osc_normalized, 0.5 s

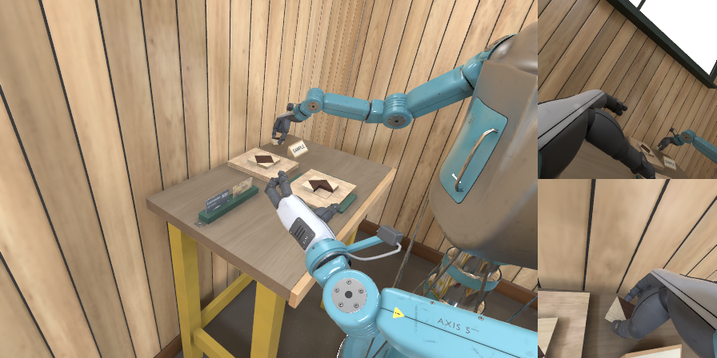R 658 -342 57, 25 23 -94, 68 -73 0, 24, tips 15 19 124, 15 73 125, 7 44 68. L 426 243 199, 6 -99 -12, -95 -2 -31, 96, tips 15 12 123, 21 -106 124, 4 -106 125. Base. Camera 369 697 476, 25 -84 -49, -94 -33 8

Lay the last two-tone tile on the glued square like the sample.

[-0.393, 0.418, 0.337, 0.000, -0.002, 0.237, 0.81, 0.000, 0.000, 0.000, 0.000, 0.000, 0.000, 0.000, 0.007, -0.025, 0.000, 0.000, 0.000, 0.000, 0.000, 0.000, -1.00, 0.000, 0.000, 0.000, 0.000, 0.000, 0.000, 0.000, 0.000, 0.000, 0.000, 0.000, 0.000]
